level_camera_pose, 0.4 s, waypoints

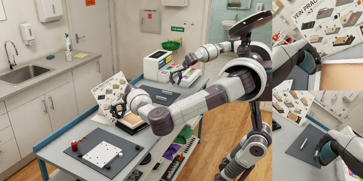R 314 859 1887, 0 100 -1, -83 0 56, 24, tips 21 35 153, 30 80 155, 6 80 154. L -148 934 1495, -1 100 -1, 94 0 -34, 17, tips 21 -38 153, 33 -75 154, 9 -76 154. Base. Camera 1023, -1 44 90, 100 3 0
R578715722500600499417500556024t500500500i500500500m500500500 L463734624499600499594500466017t500500500i500500500m500500500 B500500500

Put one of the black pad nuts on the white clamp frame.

R578715722500600499417500556025t500499500m500499500 L463734623499600500583501444018t500501500i500499499m500499500
